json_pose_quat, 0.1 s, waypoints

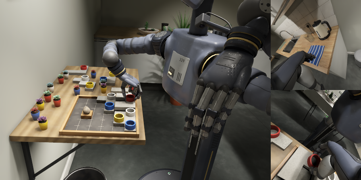R 253 -172 929, 2 0 -100, -95 32 -1, 36, tips 14 20 124, 23 71 125, 5 71 125, -11 43 56, -22 41 51. L 317 412 1190, 0 0 -100, -90 -44 0, 96, tips 15 12 123, 21 -106 124, 4 -106 125, -13 -107 122, -28 -104 102. Camera 591 691 1410, -35 -83 -43, -93 36 6
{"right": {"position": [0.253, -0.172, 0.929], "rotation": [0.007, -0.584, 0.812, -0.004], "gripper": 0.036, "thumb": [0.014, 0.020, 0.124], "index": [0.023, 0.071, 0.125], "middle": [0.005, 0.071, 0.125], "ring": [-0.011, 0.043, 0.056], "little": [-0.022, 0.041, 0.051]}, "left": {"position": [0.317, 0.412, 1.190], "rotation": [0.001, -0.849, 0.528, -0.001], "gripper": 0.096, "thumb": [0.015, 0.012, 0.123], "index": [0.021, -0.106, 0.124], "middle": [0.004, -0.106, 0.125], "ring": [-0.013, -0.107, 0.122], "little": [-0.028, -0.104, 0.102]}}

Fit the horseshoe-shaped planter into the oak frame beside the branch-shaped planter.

{"right": {"position": [0.253, -0.172, 0.928], "rotation": [0.007, -0.584, 0.812, -0.011], "gripper": 0.022, "thumb": [0.018, 0.060, 0.109], "index": [0.021, 0.050, 0.119], "middle": [0.005, 0.052, 0.118], "little": [-0.021, 0.041, 0.051]}, "left": {"position": [0.316, 0.412, 1.190]}}
